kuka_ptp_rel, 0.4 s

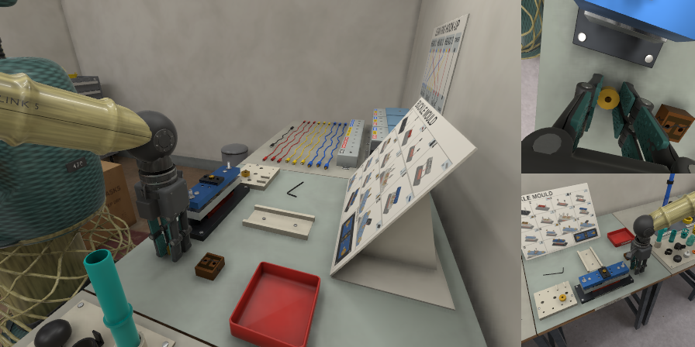R joints 128 43 49 124 -73 -65 -16, 604 -165 21, 0 0 -100, 99 -13 0, 25. Torso joints 417. Camera 896 -526 372, -25 88 -41, 97 26 -2

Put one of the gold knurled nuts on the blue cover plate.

PTP_REL {A1 1.41, A2 0.10, A3 0.90, A4 -0.30, A5 1.91, A6 -1.42, A7 -0.70}
GRIP(0.0)
